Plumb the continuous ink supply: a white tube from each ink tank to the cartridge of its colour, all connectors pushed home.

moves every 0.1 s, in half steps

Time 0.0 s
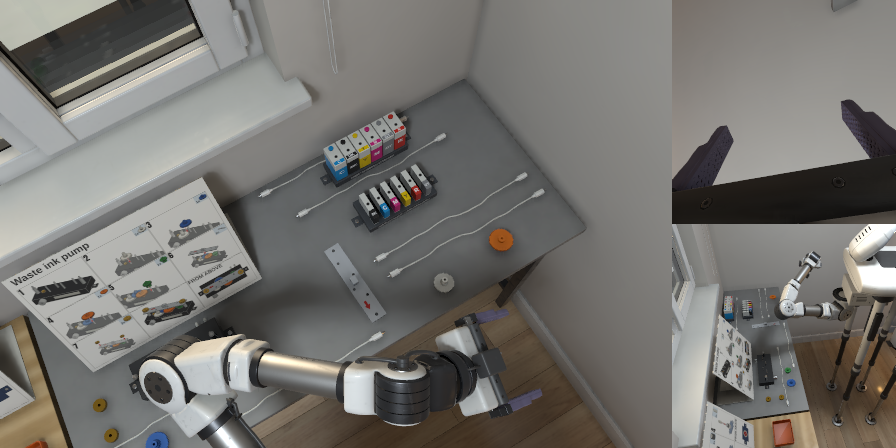C568 R550720283576558530469492595110e422719276

hold
R500496500
R500482500e500482500
R500466500e500464500
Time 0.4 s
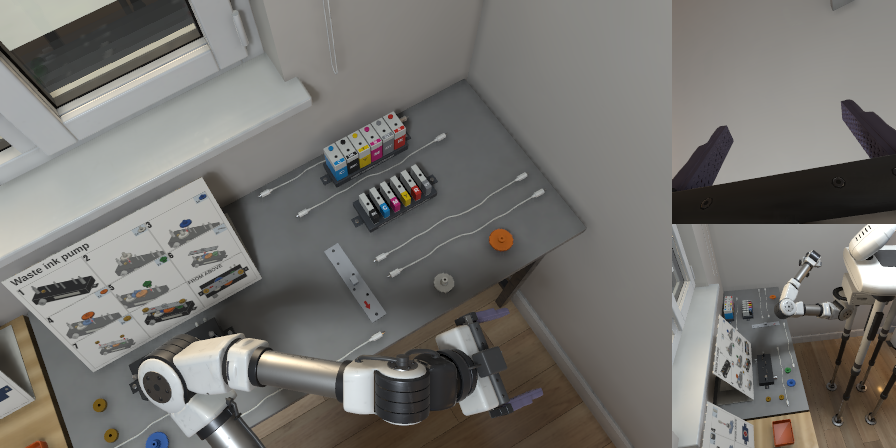C568 R550717283576558530469492595110e422717276

R500452500e500452500
R500446500e502450501
R500446500e502450501
R501450498e502452501
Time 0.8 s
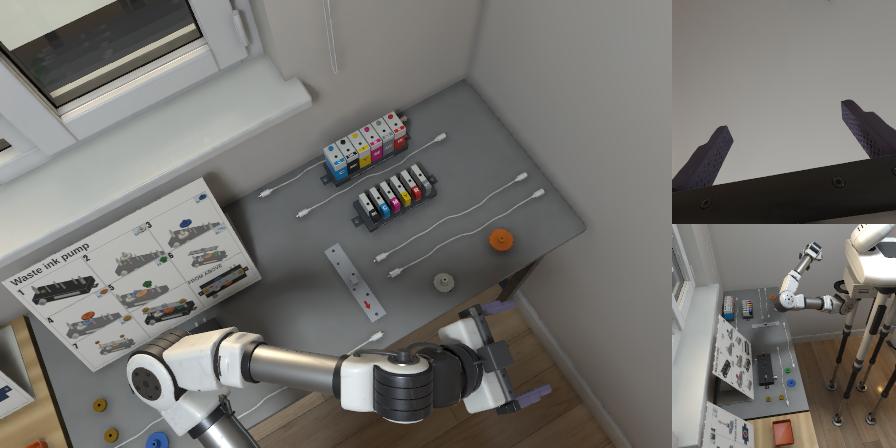C568 R550706283576558530469492595110e422707277

R500454500e500454500
R500456500e500454500
R500464500e498458499
R500478500e498472499
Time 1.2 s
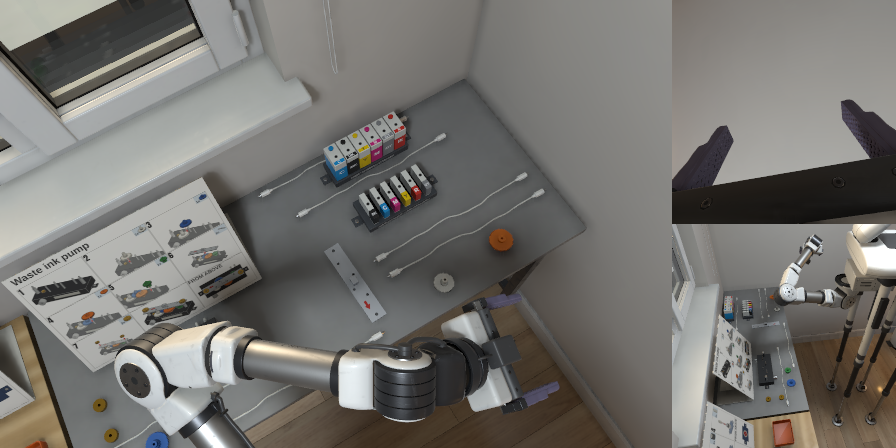C568 R550698283576558530469492595110e422697276

hold
hold
hold
hold
hold
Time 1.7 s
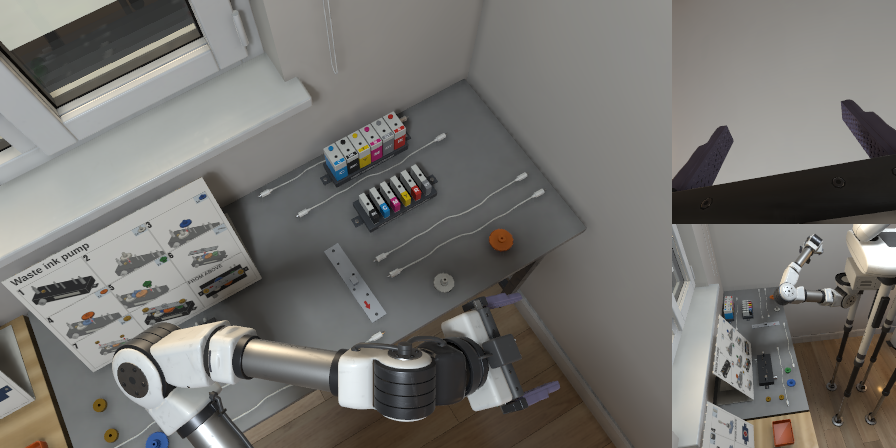C568 R550697283576558530469492595110e422696276

hold
R501502496496500499500
R504508489488502497500e497498497
R507514481478502496500e492496493
R510516474469502492500e489496489
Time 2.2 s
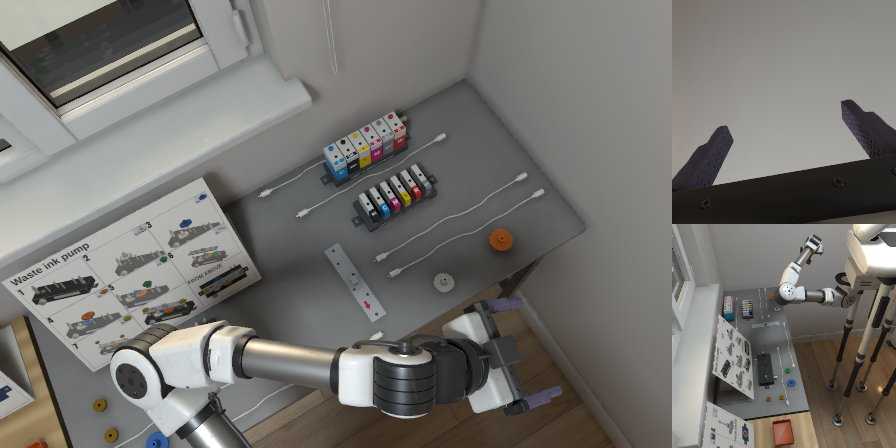C568 R551699281577559524470500595110e421695276

R512518468459500488500e488496487
R515516463449498487500e485492483
R515512461440496483500e484494481
R516504465431492479500e480498479
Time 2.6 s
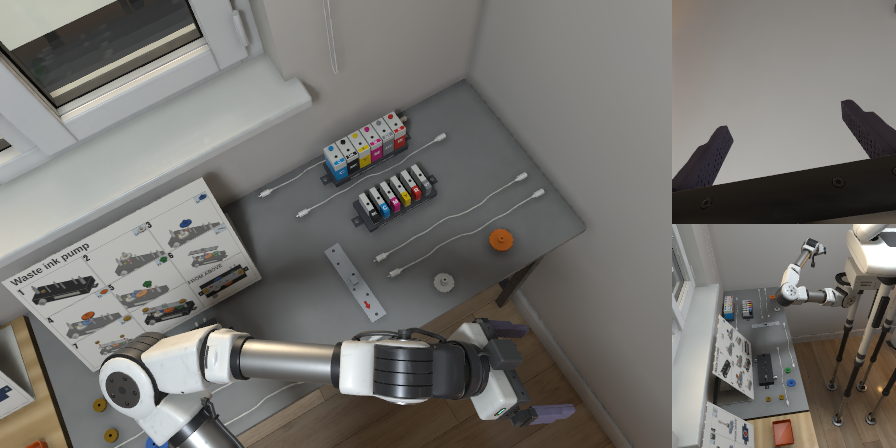C568 R554702274582557508470531590110e418694272

R514496475423486476500e479498477
R513486490415478475500e479494472
R511476511408470472500e478492470
R507470537405464469500e478492468
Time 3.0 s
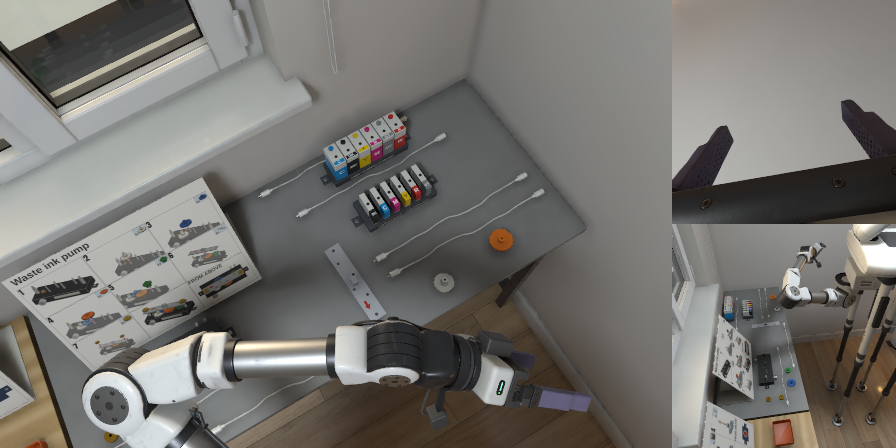C568 R557699271593536490472585544110e414692266

R500472566402454466500e476494467
R487482600398446464500e475494465
R467496627396438464500
R443518652398428464500
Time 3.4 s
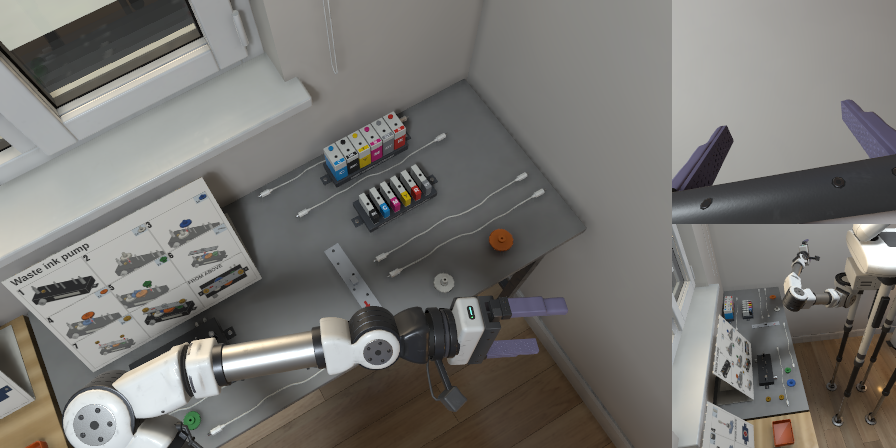C568 R555695290599509511496594466110e409691259

R417544661402422466500
R390572661405416467500e480486458
R362600648408412471500e483486457
R340624624414408473500e484490459
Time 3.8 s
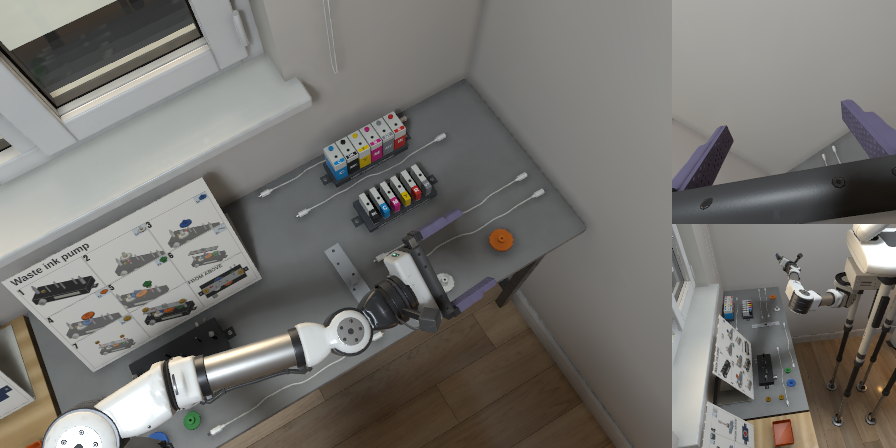C568 R532710323578512561550546427110e405690250

R324638592421408477500
R317646555427410482500
R317644518433412489500
R326636488438418493500
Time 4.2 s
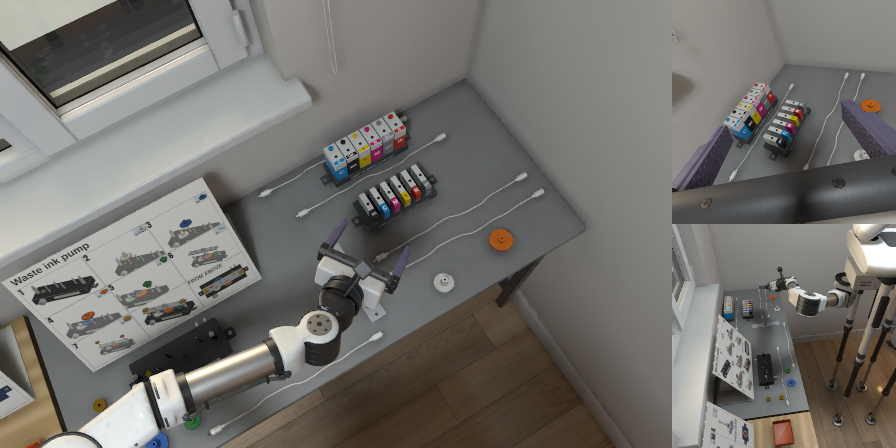C568 R494740336532545584593502463110e402688242

R340622463446424496500e496484471
R360604445453432499500e497486475
R383586437460442499500e498488478
R406568437467452502500
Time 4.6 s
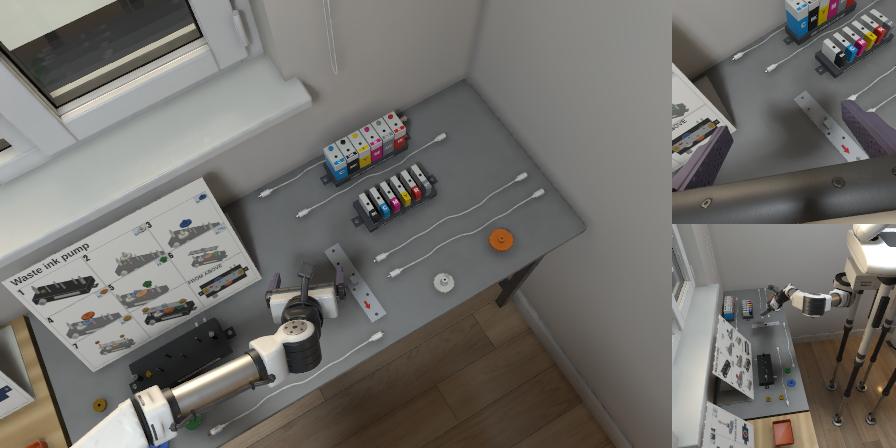C568 R464763326494572569599494514110e400687235

R429550444473462502500
R453532456480472503500
R472518472488484502500
R487508489495492502500
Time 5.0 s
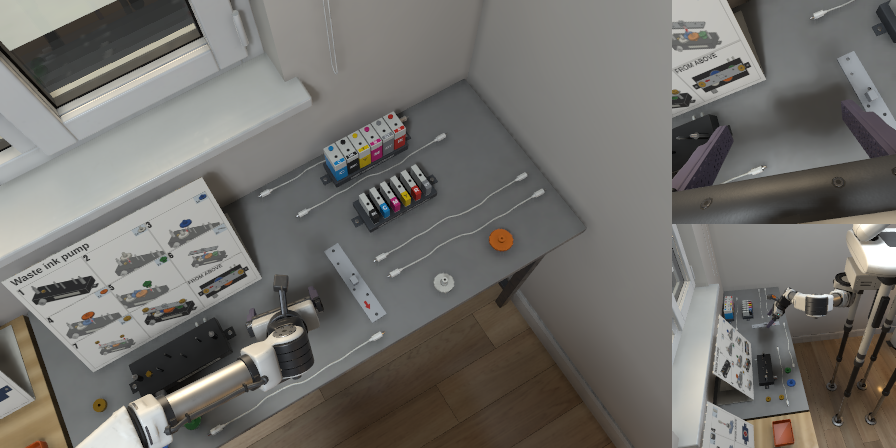C568 R452771316480582554594499535110e400686233

hold
hold
hold
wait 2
B500499500
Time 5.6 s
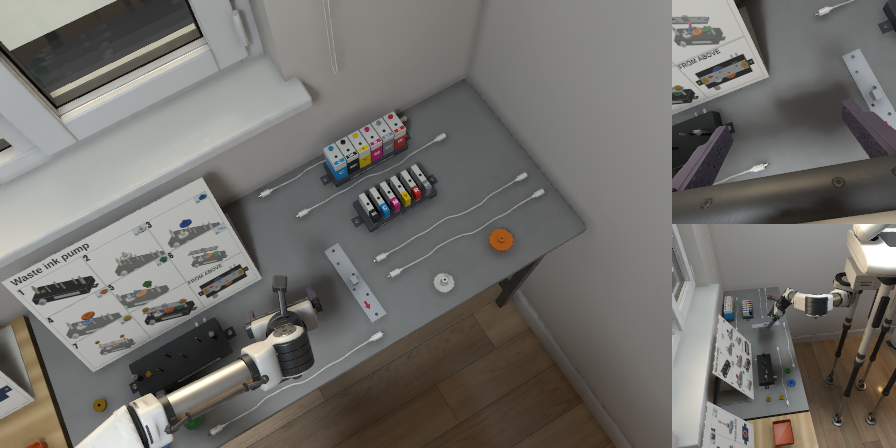C568 R452772316479582553593500537110e400686233

B500496501
B501491502
B502487503
B502483503
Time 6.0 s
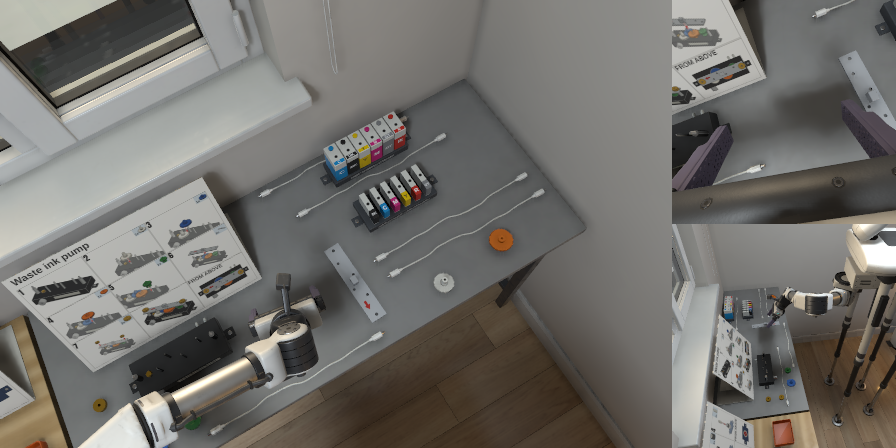C568 R454771317479582553593500537110e403686234

B502479504
B502475505
B503472506
B504469507
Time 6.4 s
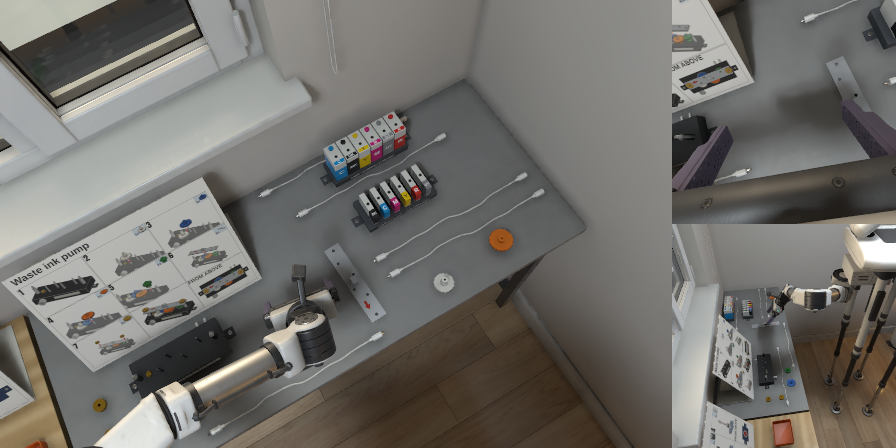C568 R461771321478582553592500538110e411686237

B504467507
B504464508
B504461508
B505459509
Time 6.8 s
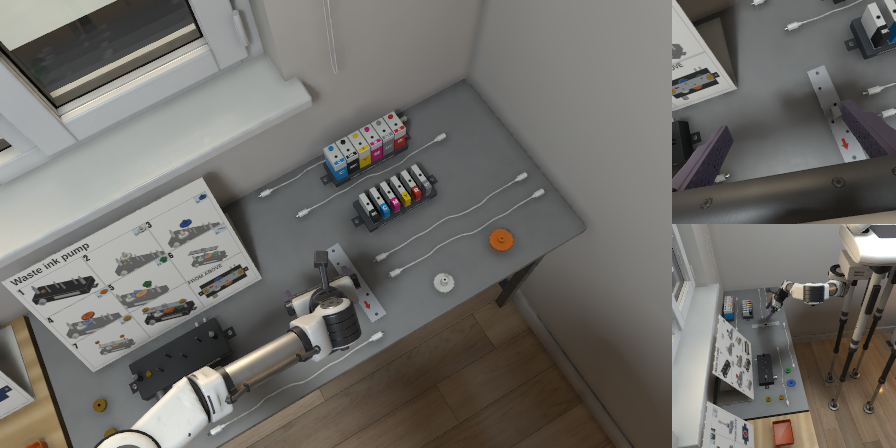C568 R471771327477582553591500540110e422686243

B505458509
B505457509
B505455509
B505455509
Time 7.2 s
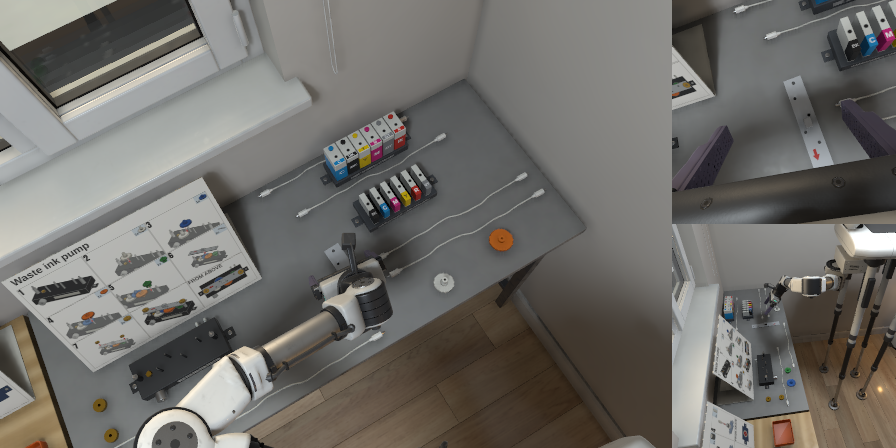C568 R482771335475582552590500543110e436686249

B505455510
B505455510
B505456510
B505457509
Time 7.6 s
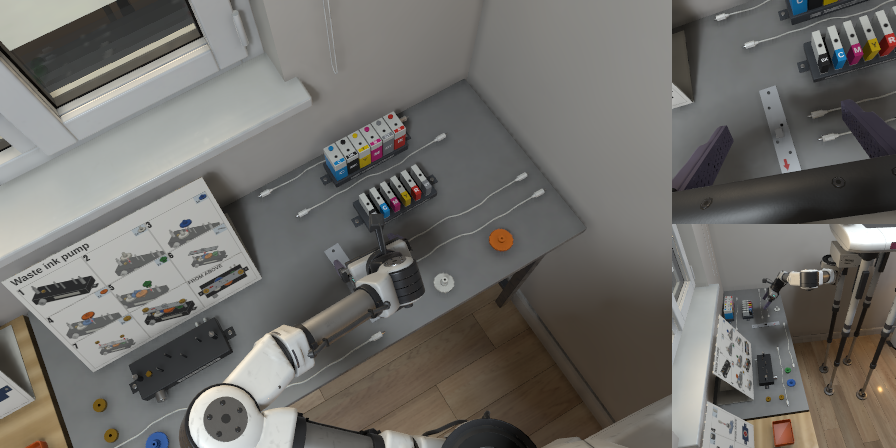C568 R494771344474582551589500545110e451686256

B505458508
B504460508
B504462508
B504465508
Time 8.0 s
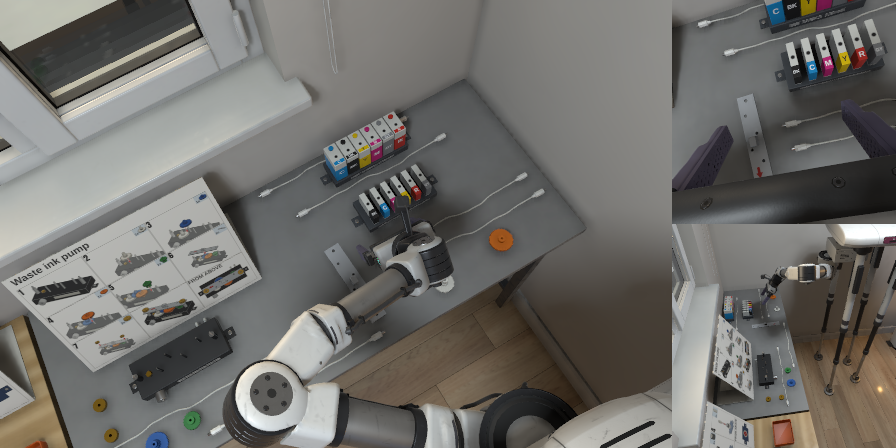C568 R505771351472582550588500548110e464686263

B504468507
B503471506
B503474505
B502477505
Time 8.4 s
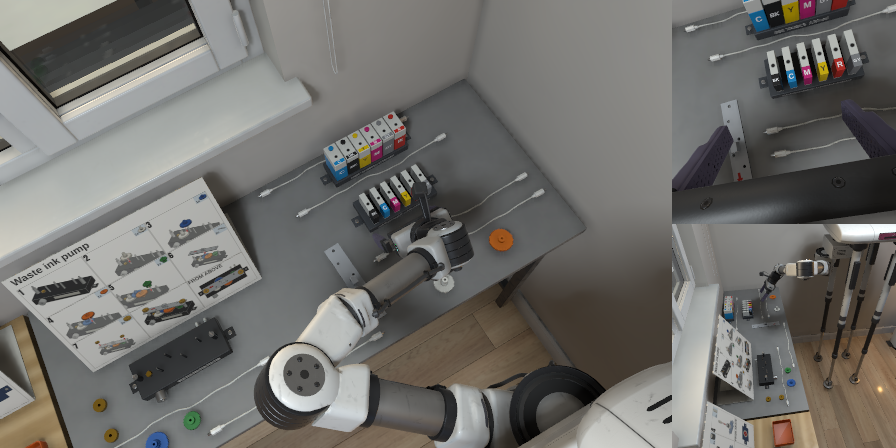C568 R513771357471582550587500549110e473686268

B502481504
B502485503
B501489502
B500493502
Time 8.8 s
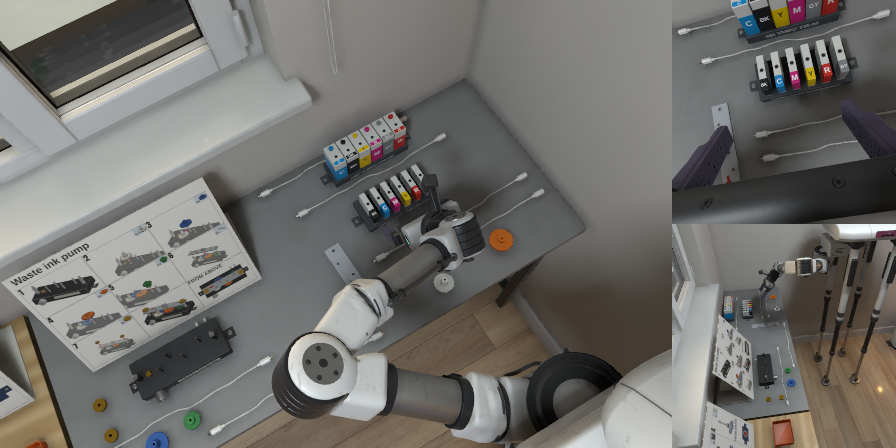C568 R517772361471582550587500550110e478686271

hold
hold
hold
hold
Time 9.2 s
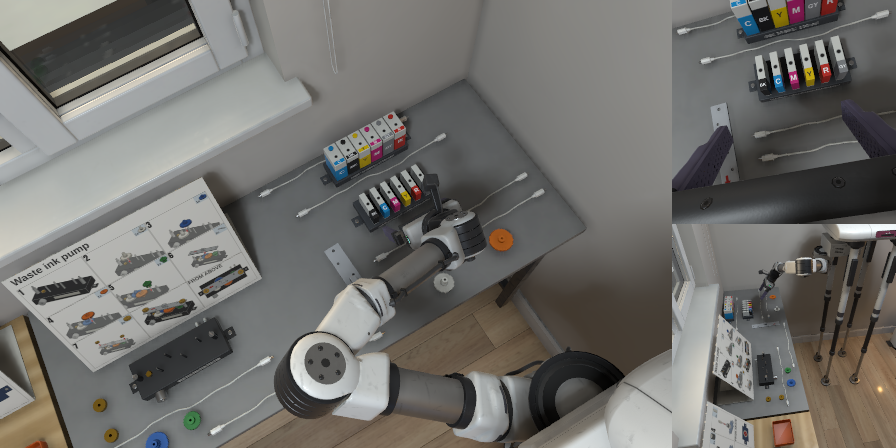C568 R517772361471582550586500550110e478686271

hold
R503498503498496499460e497508507
R505494510494492498460e495516517
R507490520491486494460e496524533
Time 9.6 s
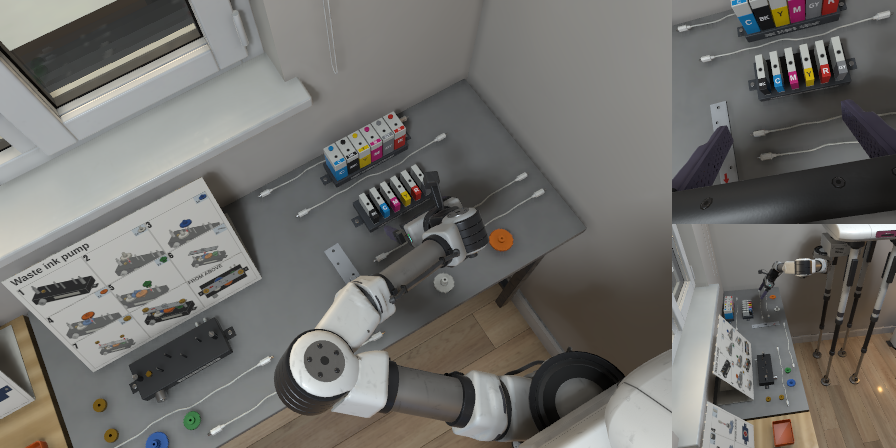C568 R518771362470583547585501553110e478688273

R512488530488478491500e495540552
R517486539484472487500e499544568
R519484544482470485460
R521486545482470485460
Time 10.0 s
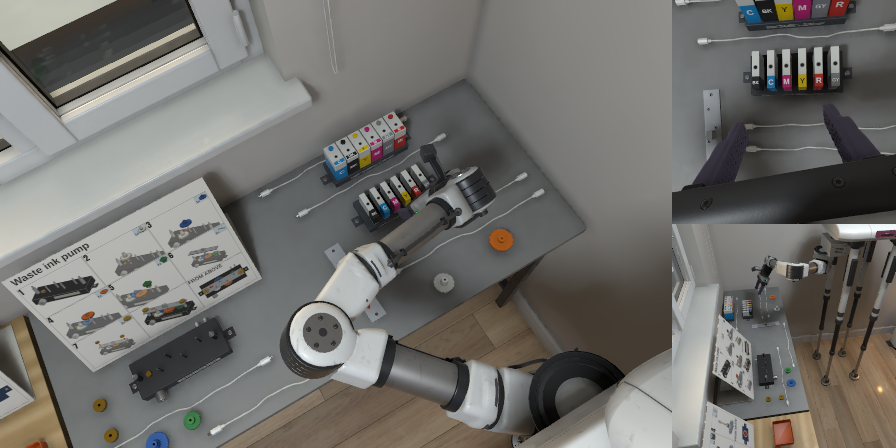C568 R521768369471590532574500567068e478695286

R521492545484468485460
R520502547485468483465
R518510548486468482500
R516516547488468480500
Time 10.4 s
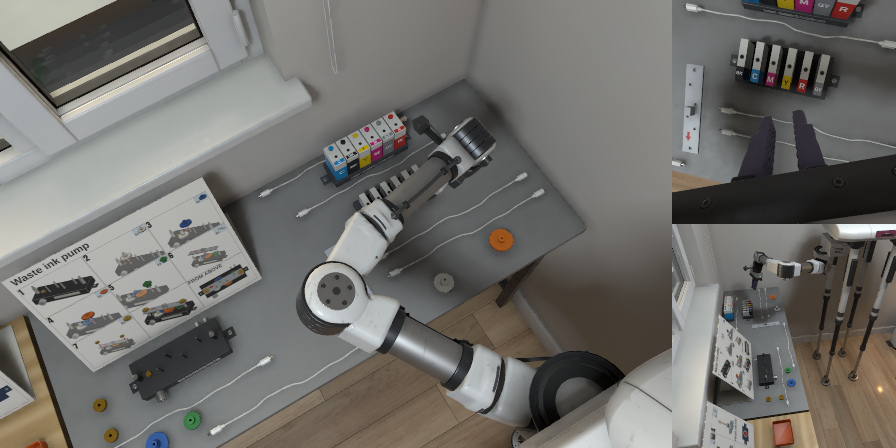C568 R524767378476596517559500581019e482698301

R516518547491468479500e521528551
R516520547491470479500e519526544
R516520547491470479500e521530545
R517520550492468477500e522534543
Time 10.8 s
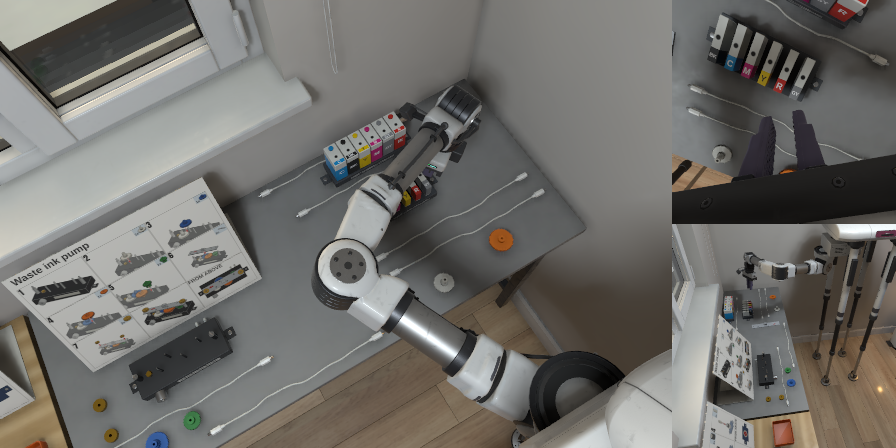C568 R528772389490599503536500593019e487705311

R517520550494468478500
R516520547496468477500
R516518547498468478500
R514522546498470478500
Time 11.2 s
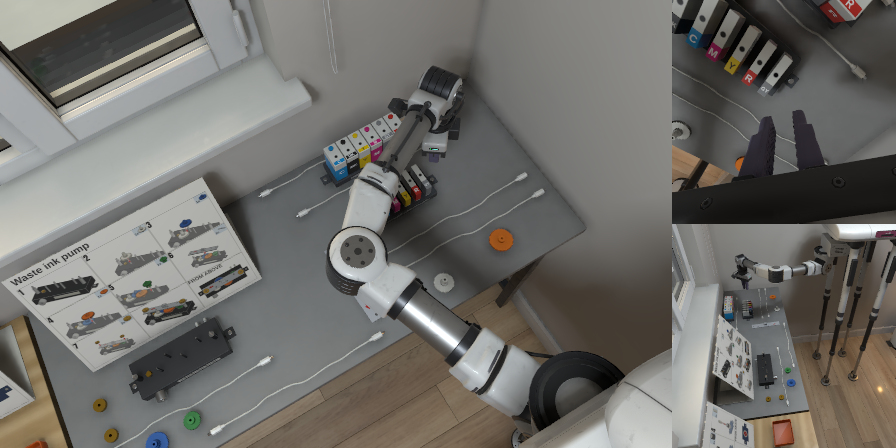C568 R532776400507600499512500599019e491713318

R510528545501470477500
R507532543501468477500
R503534542503468475500
R501536541505468476500e504538506
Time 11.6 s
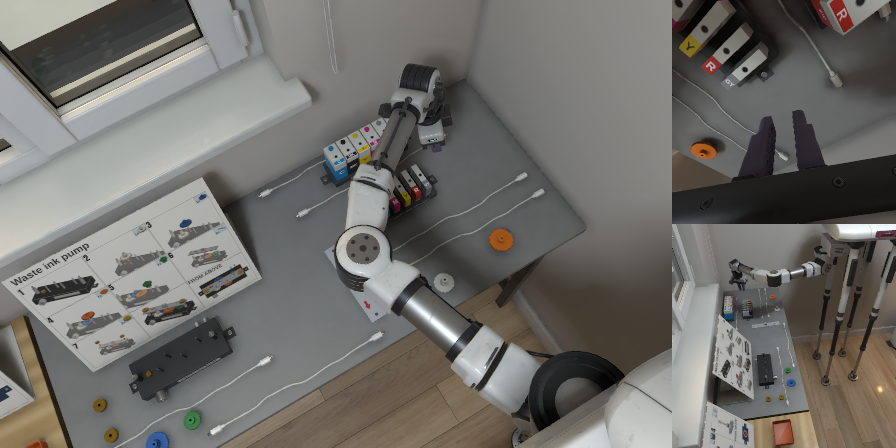C568 R533781408522597501492501600019e493722321

R499536540505468476500
R499536540506470479500
R499538540506470479500
R502538539509470478500
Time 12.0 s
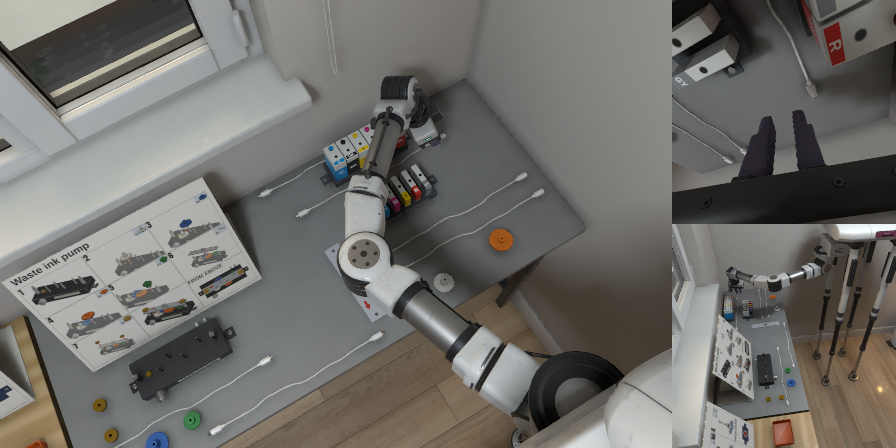C568 R533789417537592511470500595019e494731322

R502536537510470480500
R503534531508476484500
R505528526506484490500
R505520515504490495500
